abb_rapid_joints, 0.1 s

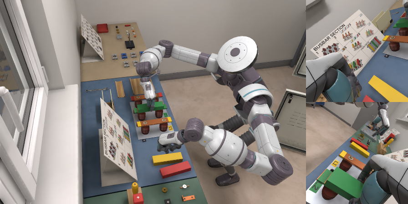R joints 133 38 -81 99 114 -68 -29, 719 5 109, 0 2 -100, 1 100 2, 25, tips 22 27 153, 22 89 154, 9 56 78. L joints 130 76 -68 105 94 -76 5, 718 430 165, 0 0 -100, -91 42 0, 0, tips 30 -55 100, 26 -59 154, 8 -55 93. Torso joints 246. Base. Camera 988 1242 1262, -17 -73 -66, -98 21 2
T_ROB_R: MoveAbsJ [133.4,38.0,-80.9,98.9,114.0,-67.8,-29.2], vmax, fine, tool0;
T_ROB_R: g_MoveTo 24.8;
T_ROB_R: Set_thumb [21.7,27.1,152.9];
T_ROB_R: Set_index [22.1,88.7,154.4];
T_ROB_R: Set_middle [8.9,55.9,78.4];
T_ROB_L: MoveAbsJ [130.2,76.3,-68.5,104.6,93.6,-76.0,4.9], vmax, fine, tool0;
T_ROB_L: g_MoveTo 0.0;
T_ROB_L: Set_thumb [29.8,-54.8,99.8];
T_ROB_L: Set_index [25.9,-59.4,153.5];
T_ROB_L: Set_middle [8.5,-54.6,92.9];
Set_torso [245.6];
Set_base [0.0,0.0,0.0];

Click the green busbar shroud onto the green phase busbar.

T_ROB_R: MoveAbsJ [133.3,38.0,-81.0,98.8,113.9,-67.8,-29.2], vmax, fine, tool0;
T_ROB_R: g_MoveTo 9.6;
T_ROB_R: Set_thumb [25.4,56.2,144.8];
T_ROB_R: Set_index [26.0,60.1,146.4];
T_ROB_R: Set_middle [9.0,55.9,78.3];
T_ROB_L: Set_thumb [30.3,-54.9,99.5];
T_ROB_L: Set_index [25.7,-59.1,153.8];
T_ROB_L: Set_middle [8.1,-54.8,92.9];
